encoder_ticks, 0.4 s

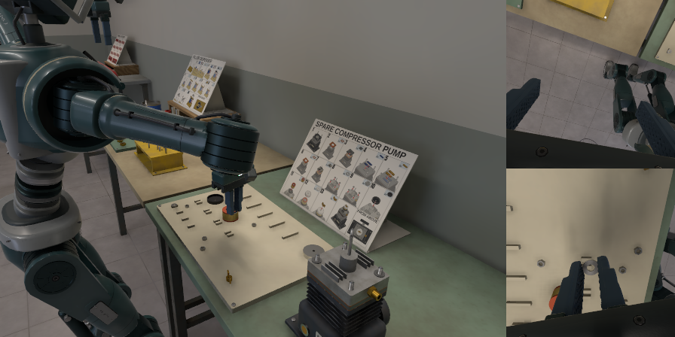R joints 79 61 -99 118 -104 76 -39, 376 -252 116, 0 0 -100, -99 -14 0, 17. L joints 20 136 2 105 139 -100 12, 283 396 512, 0 0 -100, 0 -100 0, 110. Torso joints 436. Base. Camera -95 -960 605, 55 73 -40, 80 -60 0
2942,2747,922,3395,865,2913,1603,17,2274,3594,2070,3246,3632,913,2187,110,436,0,0,2048

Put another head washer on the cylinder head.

2975,2904,962,3350,939,2947,1432,15,2273,3594,2070,3245,3632,913,2187,110,436,0,0,2048
